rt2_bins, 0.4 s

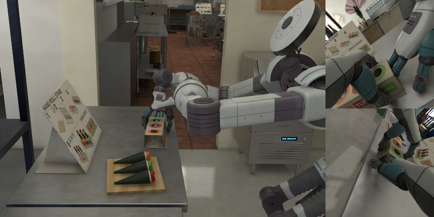R 728 -265 -7, 8 -10 -99, 17 98 -8, 59, tips 89 108 107, 47 181 115, 7 195 119. L 730 -116 37, 16 1 -99, -99 2 -16, 86, tips 21 -3 153, 30 -110 155, 6 -109 154. Base. Camera 673 1485 660, 2 -95 -31, -100 -3 2

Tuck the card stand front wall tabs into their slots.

0 128 128 128 128 128 128 160 128 128 128 128 128 128 129 127 128 130 128 127 128 124 128 120 128 125 128 128 131 128 128 129 128 128 128 128
